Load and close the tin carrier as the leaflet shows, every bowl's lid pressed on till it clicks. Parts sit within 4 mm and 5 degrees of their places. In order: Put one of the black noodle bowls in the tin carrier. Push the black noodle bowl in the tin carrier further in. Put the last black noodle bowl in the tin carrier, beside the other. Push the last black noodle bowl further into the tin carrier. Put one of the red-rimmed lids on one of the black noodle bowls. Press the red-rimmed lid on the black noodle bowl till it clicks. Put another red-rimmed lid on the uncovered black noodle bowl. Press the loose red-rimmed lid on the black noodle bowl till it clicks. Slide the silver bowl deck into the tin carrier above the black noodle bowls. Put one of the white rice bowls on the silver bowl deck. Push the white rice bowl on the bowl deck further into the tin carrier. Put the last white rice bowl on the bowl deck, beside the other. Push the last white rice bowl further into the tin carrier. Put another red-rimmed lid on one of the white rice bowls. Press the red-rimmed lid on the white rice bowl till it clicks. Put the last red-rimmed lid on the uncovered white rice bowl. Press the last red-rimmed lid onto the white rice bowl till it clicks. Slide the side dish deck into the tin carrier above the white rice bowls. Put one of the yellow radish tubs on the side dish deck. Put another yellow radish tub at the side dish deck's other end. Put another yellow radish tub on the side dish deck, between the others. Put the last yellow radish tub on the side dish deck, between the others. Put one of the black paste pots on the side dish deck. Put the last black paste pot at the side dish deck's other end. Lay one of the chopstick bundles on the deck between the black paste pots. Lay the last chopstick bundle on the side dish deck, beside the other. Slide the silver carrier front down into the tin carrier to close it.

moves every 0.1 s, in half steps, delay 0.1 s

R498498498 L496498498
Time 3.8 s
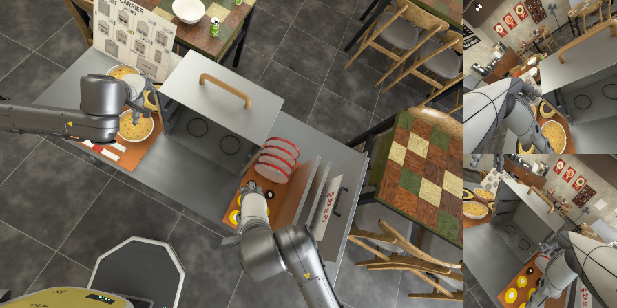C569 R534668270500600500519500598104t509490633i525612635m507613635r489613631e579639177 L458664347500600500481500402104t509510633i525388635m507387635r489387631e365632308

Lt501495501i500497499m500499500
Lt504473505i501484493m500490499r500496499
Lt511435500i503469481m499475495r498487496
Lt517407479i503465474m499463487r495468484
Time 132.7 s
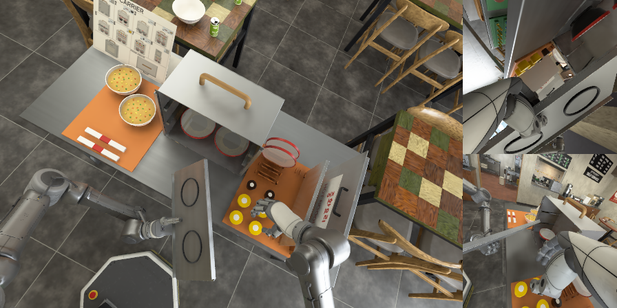C569 R555685264480598491460500592039t514523634i525578635m506579635r488579632e574649160 L491725267553415509416447487000t517459631i524445634m506445634r488445629e374719289

R565520533506550476500 L489502540491464530500t493472487e472522479
R555516529506542478500 L491500540487464528500t493472487e484520476
R542516523504532482500 L491504540485462528500t493472487r501503499
R524508514504520488500 L493502540484462526500t493472487
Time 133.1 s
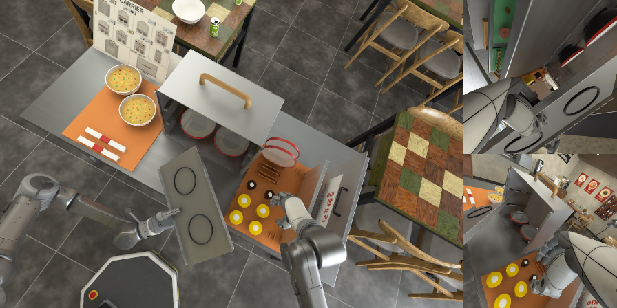C569 R570689271494600498494501600039t514523634i525578635m506579635r488579632e574647159 L489727277565430529436428473000t517459631i524445634m506445634r488445629e367723285

R508504506 L493502540482462526500t493472487
L495502538480462524500t493472487
L495500538478462524500t493472487
L497500540476462522500t493472487
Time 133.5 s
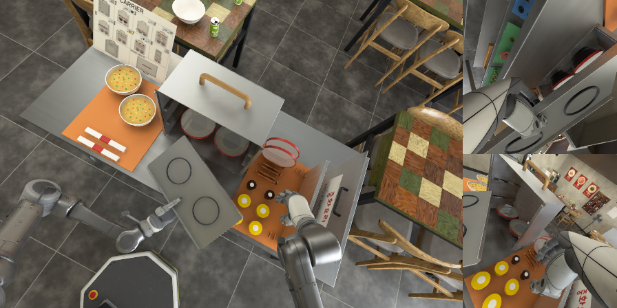C569 R573691273499600500503500600039t514523634i525578635m506579635r488579632e574647159 L488729287567448554459414469000t517459631i524445634m506445634r489445630e369727281

R498498500 L497500540476462520500t493472487e558514495
L497500538476462518500t493472487e562510495
L497500536476464516500t493472487
L499498530480470512500t493472487r500503498
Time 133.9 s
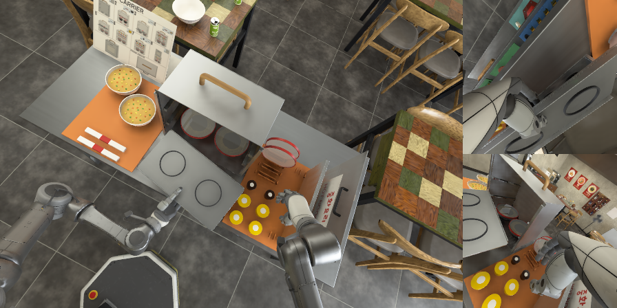C569 R574691274500600500502500600039t514523634i525578635m506579635r488579632e574647160 L487731296557470577481405476000t517459631i524445634m506445634r489445630e379730279

L498498522486478508500t493472486m500510494
L498496514490486504500t493472486
L498496508496492500500t493472487
Lt493472487m498509495
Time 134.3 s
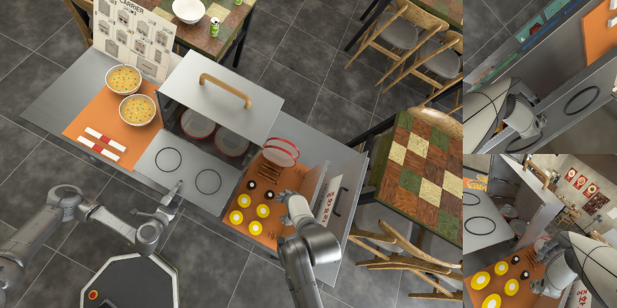C569 R574691274499600500502500600039t514523634i525578635m506579635r488579632e574647160 L486732302546483587492401485000t517459631i524445634m508445633r489445629e386731278

Lt493472486
Lt493472486i496521488
L498496498t493472487
Lt493472486
Lt493472487
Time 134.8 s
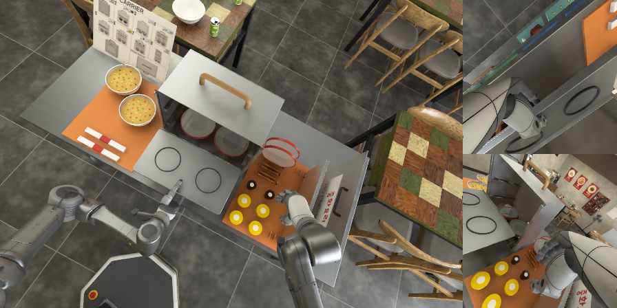C569 R574691274500600500502500600039t514523634i525578635m506579635r488579632e574647160 L486732302544484588492401486000t517459631i524445634m507445634r489445629e387731278

Lt493472487
Lt493472487
Lt493472487
Lt493472487
Lt493472487
L496494498t493472487
Lt493472487
L498496500t493472487
L500498502500500500500t493472487
L502498508500500502500t493472487
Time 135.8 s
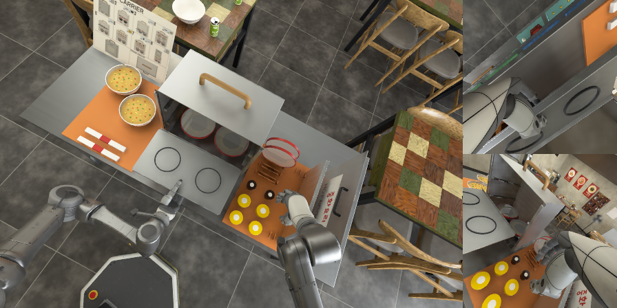C569 R573691274500600500502500600039t514523634i525578635m506579635r488579632e574647160 L486732302544484588492401486000t517459631i524445634m507445634r489445629e387731278

L506498516498500506500t493472487
L513498530496500508500t493472487
L519496540496502506500t493472487
L525496552498502504500t493472487i496521489
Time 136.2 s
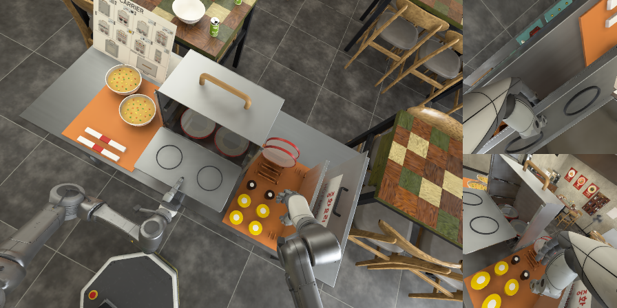C569 R573691273500600500502500600039t514523634i525578635m506579635r488579632e574647160 L488732305545487588495401488000t517459631i524445634m507445634r489445629e389730280

L529498559t493472487
L529498563t493472487
L529498563t493472486i496521488
L529498563t493472486
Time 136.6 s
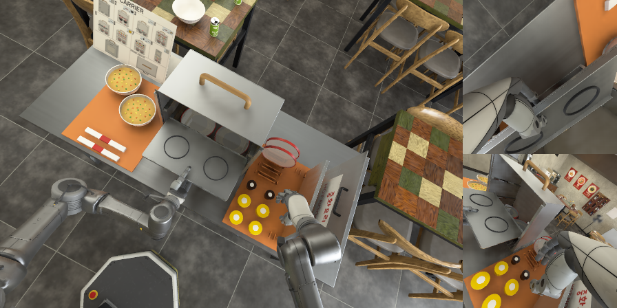C569 R574691274500600500502500600039t514523634i525578635m506579635r488579632e574647160 L494732318546489588497401489000t517459631i524445634m507444634r489445629e392725284

L529498563t493472486
L529498563t493472487
L531498563t493472487i496521489
L531498563t493472487
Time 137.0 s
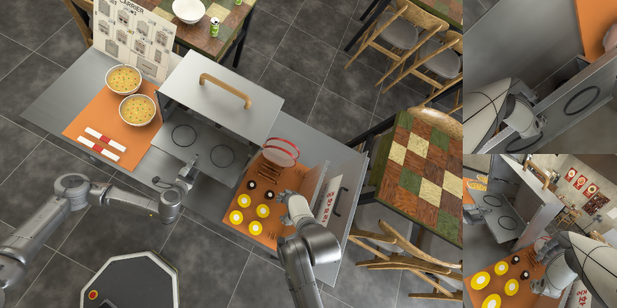C569 R574691274500600500502500600039t514523634i525578635m506579635r488579632e574647159 L501733331545489588497401489000t517459631i524445634m507444634r489445629e396720287

L529498563t493472487
L529500563t493472486i496522488
L529500561t493472487
L527502558t493472486
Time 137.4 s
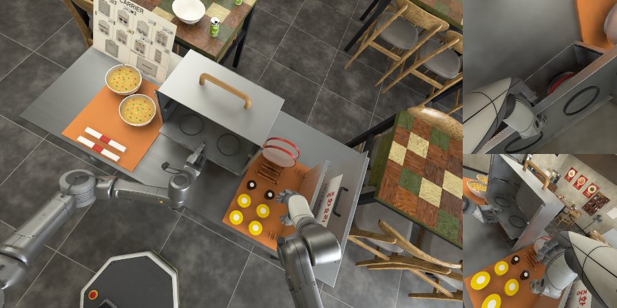C569 R574691274500600500502500600039t514523634i525578635m506579635r488579632e574647159 L508733345545489588497401489000t517459631i524445634m507444634r489445629e402716289

L523502550t493472486i496521488
L517506534t493472486
L508508520t493472487
L502510508t493472487
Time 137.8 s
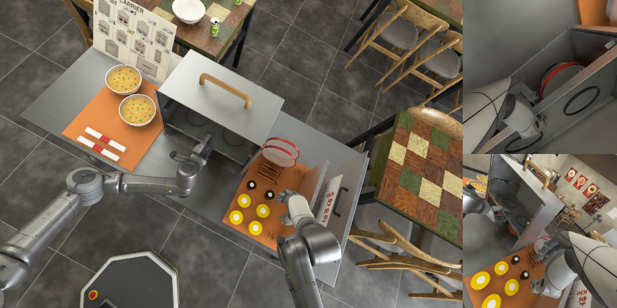C569 R574691274500600500502500600039t514523634i525578635m506579635r488579632e574647159 L513734356546489588497401489000t517459631i524445634m507445634r489445629e409712290

L498508502t493472487
L498504500t493472487
Lt493472487i496521489
Lt493472487
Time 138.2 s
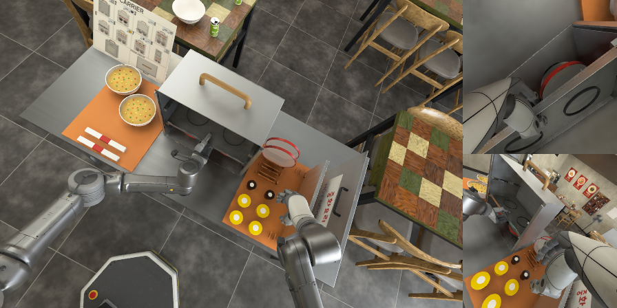C569 R573691274500600500502500600039t514523634i525578635m506579635r488579632e574647159 L514737357546489588497401489000t517459631i524445634m507445634r489445629e409713289

Lt493472487
Lt493472486
L498496496t493472486
Lt493472486
Lt493472486
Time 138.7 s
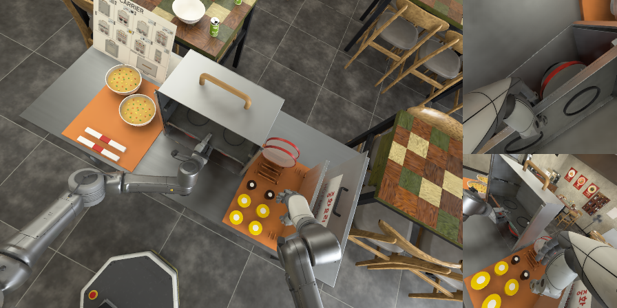C569 R574691274500600500502500600039t514523634i525578635m506579635r488579632e574647159 L514737357546489588497401489000t517459631i524445634m507444634r489445629e410713289

Lt493472487
Lt493472487
Lt493472486
Lt493472486
Lt493472486
Lt496479492i497516492m499507496
Lt498493498i499506498m500503499r500501500
Lt500501500i499500500m500499500r500499500
Li499499500
Lt500500499r500499500
Lt500500499i500500499m500499499r500499500
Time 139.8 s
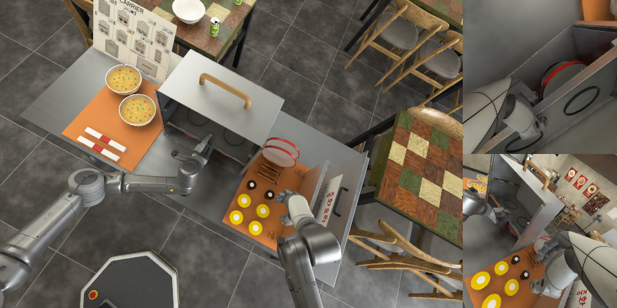C569 R574691274500600500502500600039t514523634i525578635m506579635r488579632e574647159 L514736357546489588497401489002t517461632i524442635m507443634r489443629e410713289

Lt500503500i500498500m500497500r500497500
Lt499508501i501491500m500490500r500494500
Lt498511502i501484500m500486501r500488501
Lt498509502i501487500r500487502
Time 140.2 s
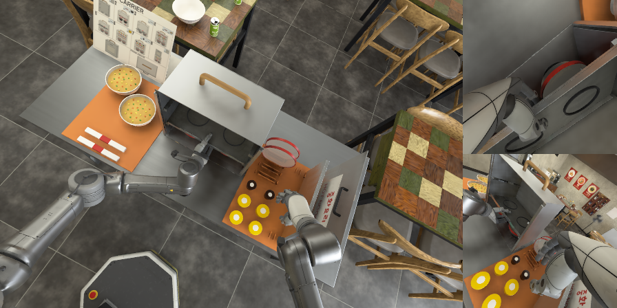C569 R573691273500600500502500600039t514523634i525578635m506579635r488579632e574647159 L514736357546489588497401489014t516466632i524437635m507436634r489439629e410713289

Lt499504502i500494501m499495501
Lt500500501m499499501r499496501
hold
L498496498
Lr500499500
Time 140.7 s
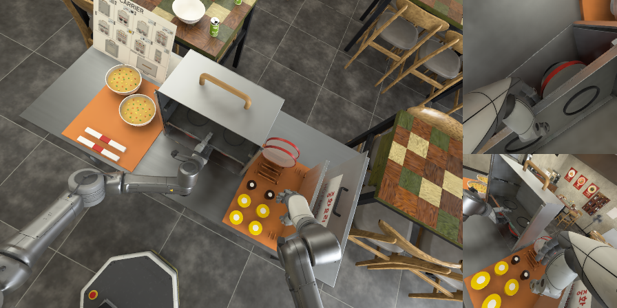C569 R574691274500600500502500600039t514523634i525578635m506579635r488579632e574647159 L514736357546489588497401489028t515472634i525427636m506428635r489427631e410713289

L496494498
L496494498
hold
L498496500
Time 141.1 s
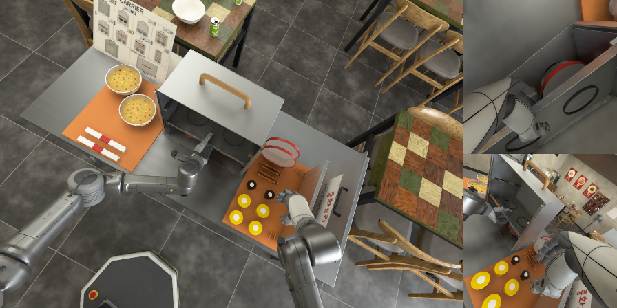C569 R574691273500600500502500600039t514523634i525578635m506579635r488579632e574647159 L514736356546489588497401489028t515471634i525427636m506428635r489427631e409713290

L498494500
L496494496
L490494486
L486496474
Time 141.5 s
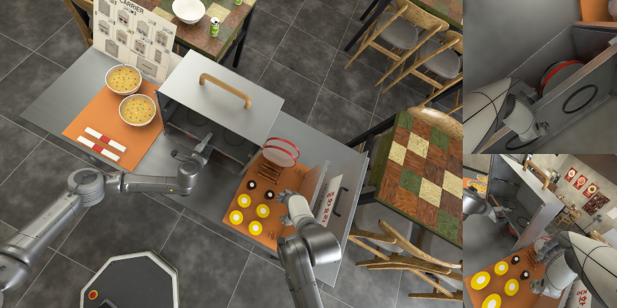C569 R574691273499600500502500600039t514523634i525578635m506579635r488579632e574647159 L513735356546489588497401489028t515471634i525427636m506428635r489427631e409713290

L477496460
L473496450
L471496447
L469498443
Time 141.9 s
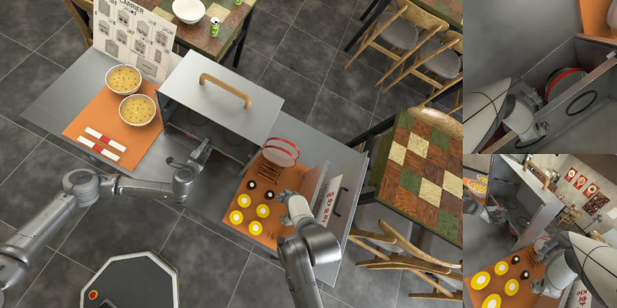C569 R573691273499600500502500600039t514523634i525578635m506579635r488579632e574647159 L509735348546489588497401489028t515471634i525427636m506428635r489427631e404715289

L465496437
L463494433
L469490441
L477492454
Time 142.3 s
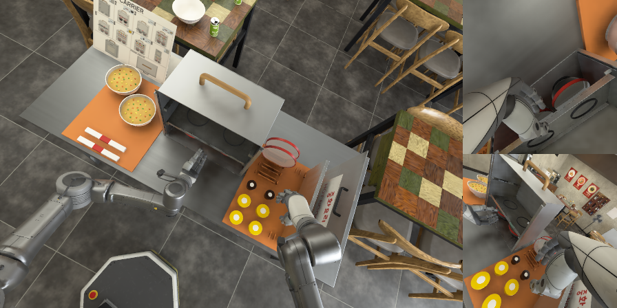C569 R573691273499600500502500600039t514523634i525578635m506579635r488579632e574647159 L503734334546489588497401489027t515471634i525427636m506428635r489427631e398719288

L486494474
L492498488
L496498496
hold
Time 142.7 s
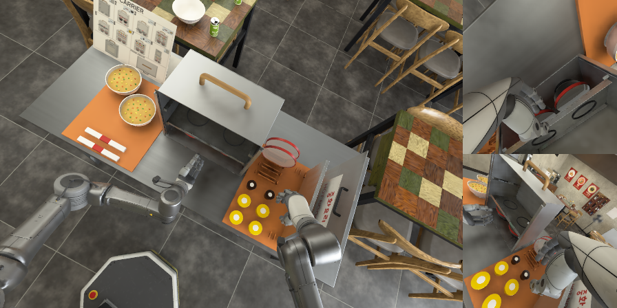C569 R574691273499600500502500600039t514523634i525578635m506579635r488579632e574647160 L500734330546489588497401489027t515471634i525427636m506428635r489427631e395721287

hold
Lt500498500i501495500m500499500
Lt503485500i502473500m500487503r500494501
Lt508457491i503450493m500452502r499471502
Lt513436475i503433475m499432492r496441492
Lt513441468i501451474m498427473r493431476
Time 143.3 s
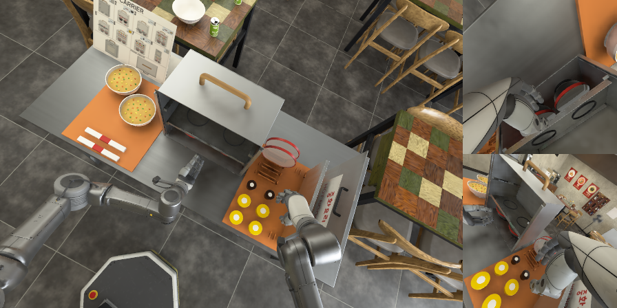C569 R573691273500600500502500600039t514523634i525578635m506579635r488579632e574647160 L500734330546489588497401489034t518454633i527399636m506409640r488416633e395721287

Lt507467478i500474481r494454477
Lt503490491i500491492m499480483r497480485
Lt501495494i501493493m500494493r499491491
Lm500497496
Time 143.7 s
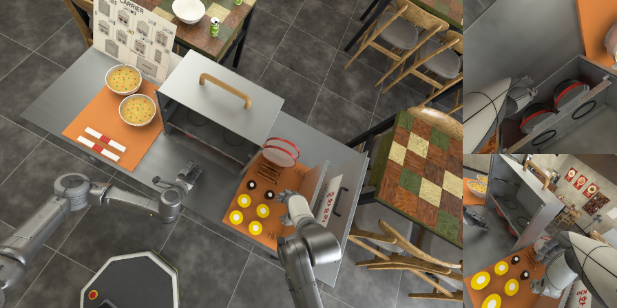C569 R573691273500600500502500600039t514523634i525578635m506579635r488579632e574647160 L500734330546489588497401489040t529399605i528349609m505337614r482349611e395721287

Rt500503501i500505501m500501501
Rt503521500i501522500m500515503r500505501
Rt509550490i503553488m500538502r499527501
Rt513568475i503562475m499563491r496549494
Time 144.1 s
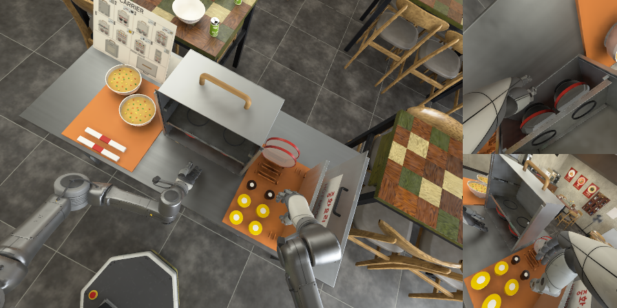C569 R573691273500600500502500600040t515528635i525586636m506583637r488580632e574647160 L500734330546489588497401489040t530396601i529345605m505334610r481344605e395721287

Rt513561466i502548473m498566475r494562479
Rt508535475i501521484m499544475r494547475
Rt503511490i501510491m499520484r496525481
Rt501504496i500505495m500507492r498510490
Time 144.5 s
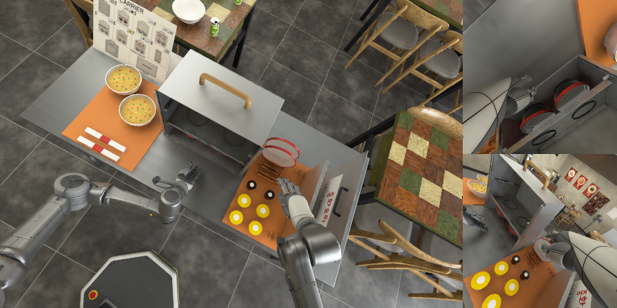C569 R573691274500600500502500600037t529601605i529650610m505658618r483647615e574647160 L500734330546489588497401489040t530396601i529345604m505334610r481344605e395721287

hold
Ri500502497m500502498 L496496498496496498500
Ri500502498 L492494496486486494500
Ri500502497 L488490492476474488500
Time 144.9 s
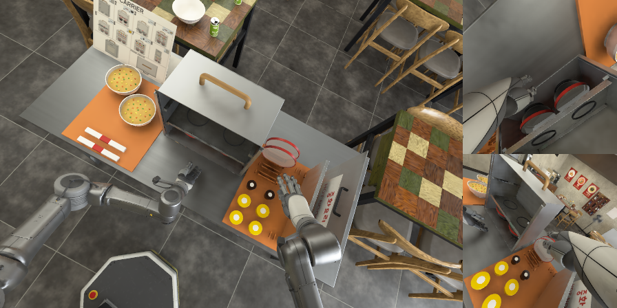C569 R573691274500600500502500600039t530604602i529654607m505665610r481657605e574647159 L500733330545490589497401490040t530396601i529345604m505334610r481344605e396721287

L486484490466462483500e546518475
R490500500500504502500 L482480488458452479500e557518471
R474504506500508508500i501500500 L478480486452446477500e567514469
R454508515500512516500i500500501 L478478488452440477500
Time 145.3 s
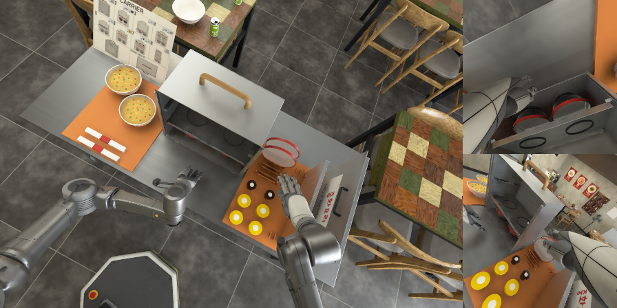C569 R573691274499600500504500600040t530604601i529655604m505666610r481657605e574647160 L496732329522507597486402511040t530396601i529345604m505334610r481343605e403724283

R434514523500516522500 L476478488454434477500
R420518527500520526500 L476478488456432479500
R411520532501522530500i500500499 L474480488460430479500e566484481
R407520532501524532500i500501499 L476478488464430481500e519434548
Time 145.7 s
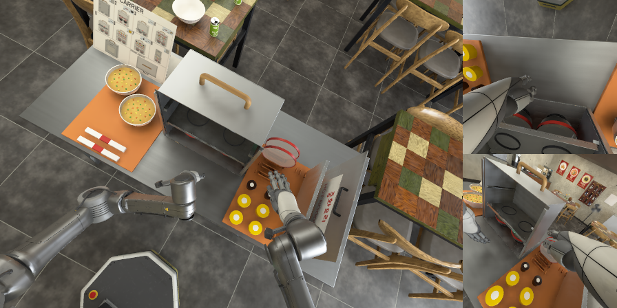C569 R561694278485599501515501599040t530605601i529655605m505666610r481657605e573650163 L490729326483539591461413530040t530396601i529345604m505334610r481343605e417725277

R405522532501524532500i500500499 L474480490466428483500e476394598
R407524532501524532500i500499501 L468478495470426487500e464386599
R405524532503524532500i500499501 L466480495470424487500e471406569
R405524530503524532500 L468480493474422484500e475426548
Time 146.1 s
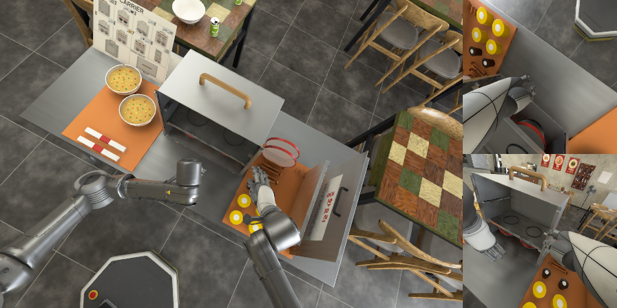C569 R541699285463593506531506595040t530605601i529655604m505666610r481657605e572656170 L484726323450561561437426523040t530396601i529345604m505334610r481343605e417708290

R405524530501524534500 L470480493476422486500e473440539
R403526530501526534500 L468482493478420488500e467442537
R405524532503526534500 L468482495482420488500e459442535
R403526532503524534500 L466484495486418490500e449436535
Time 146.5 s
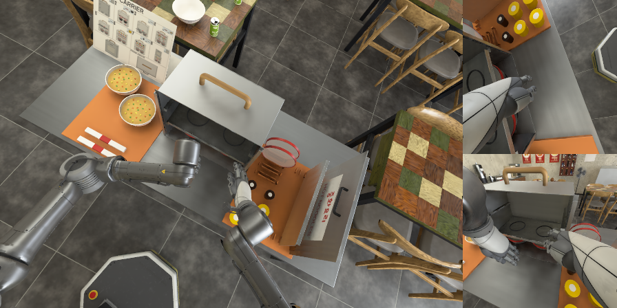C569 R521704292444582514545515588040t530605601i529655605m505666610r481657605e569665177 L478723319434573517425434495040t530396601i529345604m505334610r481343605e411695299

R403526530501524532500 L466484495490418490500e441432533
R403526530501526532500 L464486497494418492500e437424531
R403526530503526534500 L464486497496418490500e428424525
R402526528503526534500 L464486497498418490500e426438517
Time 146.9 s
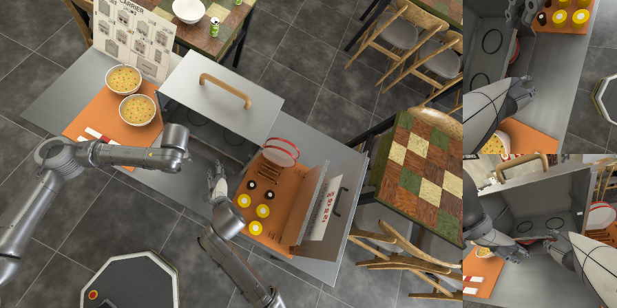C569 R501708299431567526555526579040t530605601i529655605m505666610r481657605e563679186 L471721317441577475435436458040t530396601i529345604m505334610r481343605e398681306

R402526528501524534500 L464488495500418490500e432466509
R403528530501524534500 L464490495504418488500
R403526530503526534500 L464492497508418486500
R404526528503526532500 L462492497510420486500
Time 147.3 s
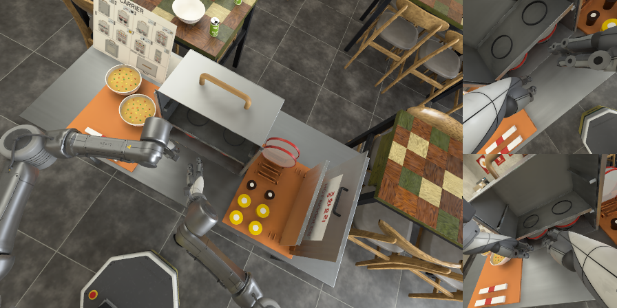C569 R480713306422550539560540569040t530605601i529655605m505666610r481657605e551697195 L465719315470580448464441428040t530396601i529345604m505334610r481343605e383672308

R410524524503524530500 L464494495510422484500
R422520521502520526500 L464496495512422480500
R440516515500516520500e434548515 L466498495516424474500
R462510509500510514500e458526511 L466498495517426470500
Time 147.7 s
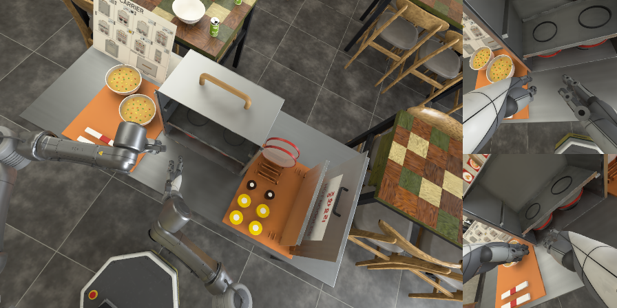C569 R462718312421532552561552559040t530605601i529655605m505666610r481657605e533715201 L459718315511586450504449414040t530396601i529345604m505334610r481343605e366674306

R484504502 L466500493517430466500
L468502493519432462500e425546465
L468504493521436456500
L468506493521440450500
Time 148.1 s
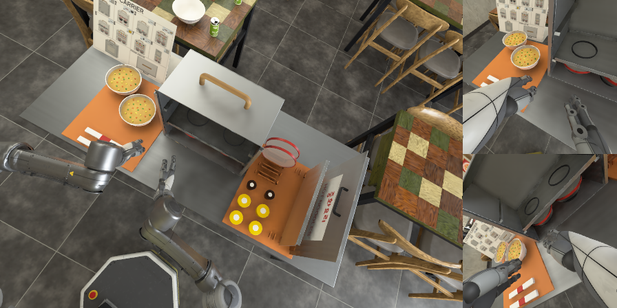C569 R457719314422528556560556557040t530605601i529655605m505666610r481657605e528719202 L454718315551583478536456418040t530396601i529345604m505334610r481343605e349679300

L470508491521446446500e443618433
L474510490521452442500e462674407
L476512494521458442500e482700378
L478510496519466448500e498682366
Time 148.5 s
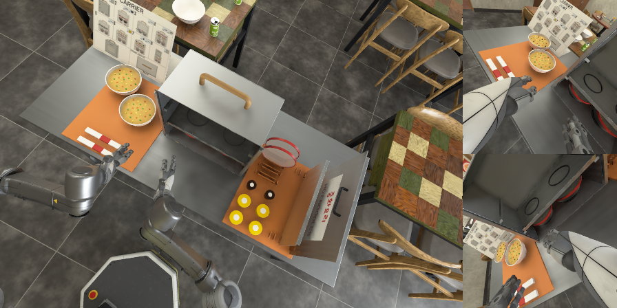C569 R457719314422528556560556557040t530605601i529655605m505666610r481657605e528719202 L449718315580558514548451427040t530396601i529345604m505334610r481343605e337701286

L482508494515474458500e508644376
L488508494511482472500e512594408
L494506498508490486500e509548450
hold
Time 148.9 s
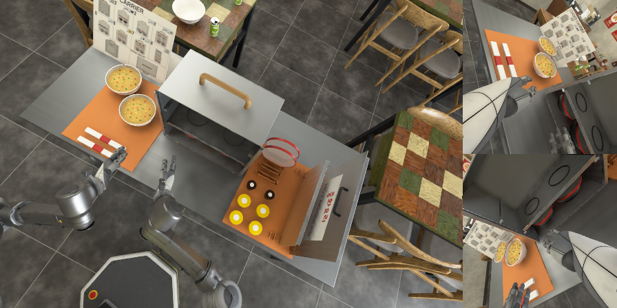C569 R457719314422528556560556557040t530605601i529655605m505666610r481657605e528719202 L445719315589530534546444430040t530396601i529345604m505334610r481343605e337729263

hold
hold
hold
hold
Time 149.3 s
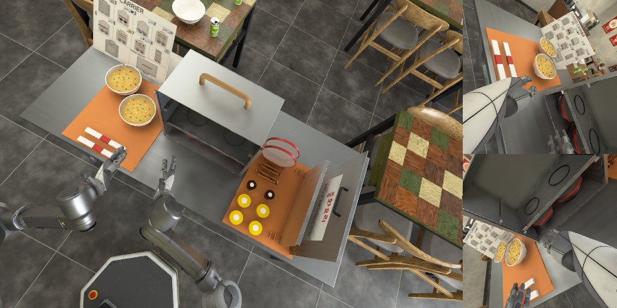C569 R457719314422528556560556557040t530605601i529655605m505666610r481657605e528719202 L445719316589528536546445430040t530396601i529345604m505334610r481343605e338731261

R502496496 L504498494
R504498496
R504498496
hold
hold
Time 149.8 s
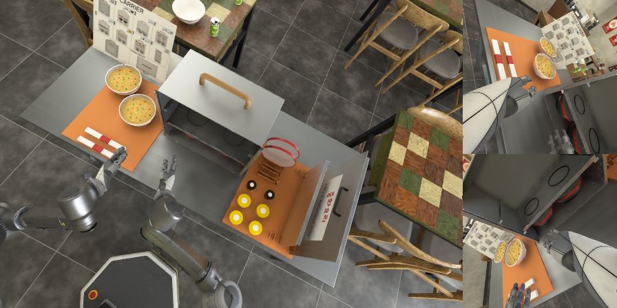C569 R457719314422528556560556557040t530605601i529655605m505666610r481657605e528719201 L445719315589528536546445430040t530396601i529345604m505334610r481343605e338732261

hold
B500503500
B501510500
B502520500
B503529500
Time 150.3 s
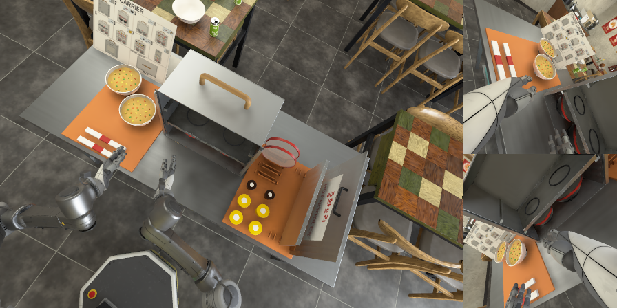C569 R456719315422527556560556557040t530605601i529655605m505666610r481657605e527719202 L444719317589528536546445430040t530396601i529345604m505334610r481343605e337732262

R494500502 B504538499
B505546499
B505553499
B505559499
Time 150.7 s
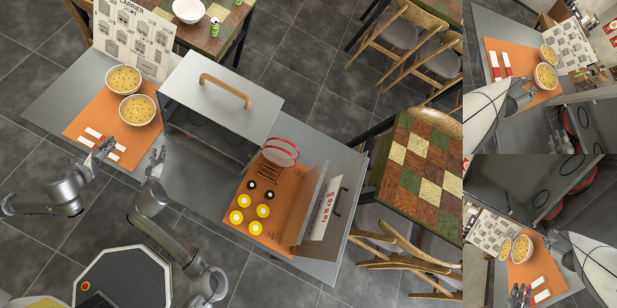C569 R444719326422528556560556557040t530605601i529655605m505666610r481657605e516719212 L431719328589528536546445430040t530396601i529345604m505334610r481343605e326732272

B506563499
B507567500
B507568500
B507570499
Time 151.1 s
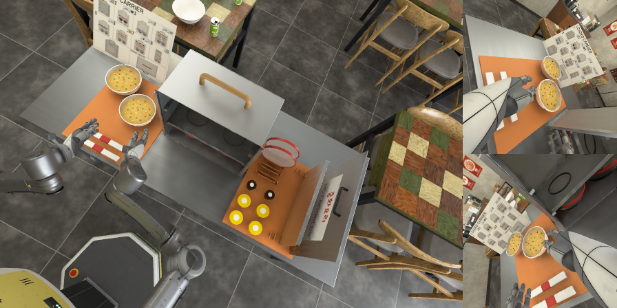C569 R424719344422528556561556557040t530605601i529655605m505666610r481657605e497719229 L412719346589528536546445430040t530396601i529345604m505334610r481343605e307732289

B507568499
B506565499
B506561499
B506556499
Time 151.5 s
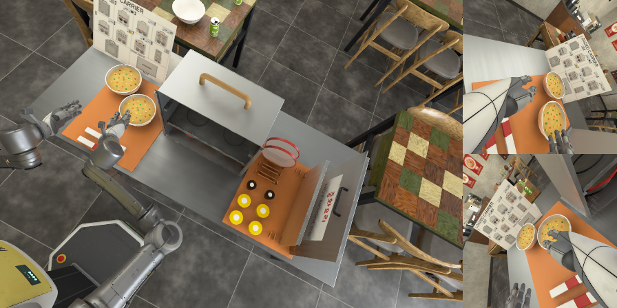C569 R404719363422528556561556556040t530605601i529655605m505666610r481657605e476719248 L392719365589528536545445430040t530396601i529345604m505334610r481343605e287732309

B505549500
B504542500
B503534500
L502496494500500500500 B502525500
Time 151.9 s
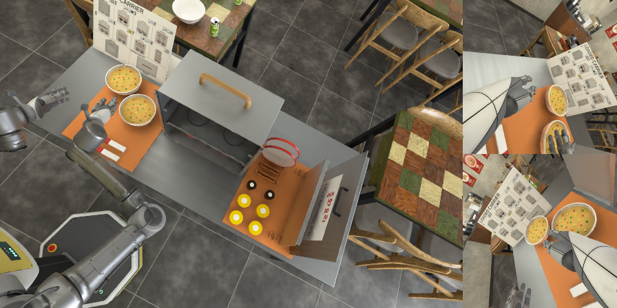C569 R390719377422528556561556556040t530605601i529655605m505666610r481657605e461719262 L377719378589528536545445430040t530396601i529345604m505334610r481343605e272732323

B501514500
hold
hold
hold
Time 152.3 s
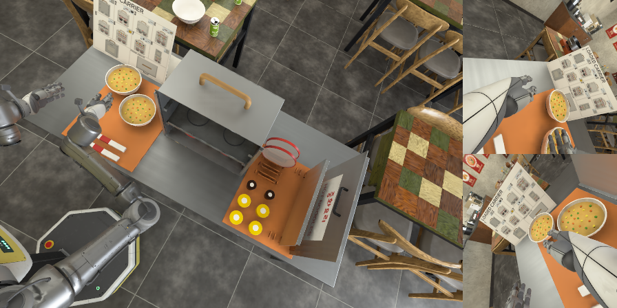C569 R386719380422528556561556556040t530605601i529655605m505666610r481657605e456719267 L374719382589528535545444430040t530396601i529345604m505334610r481343605e267732328

hold
L496500500
hold
hold
